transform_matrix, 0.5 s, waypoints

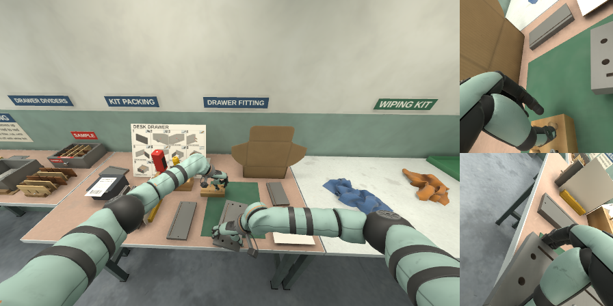R 394 23 34, 1 0 -100, 27 96 0, 81, tips 13 -16 101, 19 93 102, 4 93 104. L 622 61 64, -1 0 -100, -49 87 1, 10, tips 13 -23 104, 13 -55 105, 5 -36 63. Base. Camera 126 3 631, 81 3 -59, 3 -100 0
right matrix: -0.963 0.268 0.006 0.394 0.268 0.964 0.002 0.023 -0.005 0.004 -1.000 0.034; gripper: 0.081; thumb: 0.013 -0.016 0.101; index: 0.019 0.093 0.102; middle: 0.004 0.093 0.104
left matrix: -0.873 -0.487 -0.010 0.622 -0.487 0.873 0.002 0.061 0.008 0.006 -1.000 0.064; gripper: 0.010; thumb: 0.013 -0.023 0.104; index: 0.013 -0.055 0.105; middle: 0.005 -0.036 0.063
base: 0.000 0.000 0.000

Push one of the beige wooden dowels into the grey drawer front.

right matrix: -0.964 0.268 0.005 0.395 0.268 0.964 0.002 0.022 -0.005 0.003 -1.000 0.035; thumb: 0.013 0.002 0.105; index: 0.017 0.074 0.107; middle: 0.003 0.080 0.106
left matrix: -0.873 -0.488 -0.009 0.623 -0.488 0.873 0.002 0.063 0.007 0.006 -1.000 0.064; gripper: 0.011; index: 0.013 -0.056 0.106; middle: 0.005 -0.036 0.062
